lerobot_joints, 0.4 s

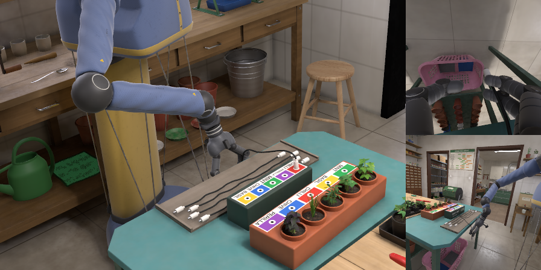R joints 53 55 -98 120 -41 -51 61, 561 -240 698, 37 6 -93, 30 94 18, 38, tips 0 -30 159, 15 30 160, -15 30 160. Torso joints 795. Base. Camera 1500 -1843 1878, -49 73 -47, 85 52 -7
{"j1.pos": 53.0, "j2.pos": 55.4, "j3.pos": -97.9, "j4.pos": 120.0, "j5.pos": -40.9, "j6.pos": -51.4, "j7.pos": 60.8, "grip.pos": 25, "thumb_x.pos": 0.0, "thumb_y.pos": -30.3, "thumb_z.pos": 158.6, "index_x.pos": 15.2, "index_y.pos": 30.1, "index_z.pos": 160.4, "middle_x.pos": -15.2, "middle_y.pos": 30.3, "middle_z.pos": 160.4, "t1.pos": 795.1, "forward.pos": 0.0, "left.pos": 0.0, "turn_left.pos": 0.0}

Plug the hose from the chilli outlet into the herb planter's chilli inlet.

{"j1.pos": 50.4, "j2.pos": 58.5, "j3.pos": -97.0, "j4.pos": 119.9, "j5.pos": -25.3, "j6.pos": -45.2, "j7.pos": 49.9, "grip.pos": 26, "thumb_x.pos": 0.0, "thumb_y.pos": -31.5, "thumb_z.pos": 159.2, "index_x.pos": 15.2, "index_y.pos": 30.0, "index_z.pos": 160.4, "middle_x.pos": -15.2, "middle_y.pos": 29.7, "middle_z.pos": 160.4, "t1.pos": 795.1, "forward.pos": 0.0, "left.pos": 0.0, "turn_left.pos": 0.0}
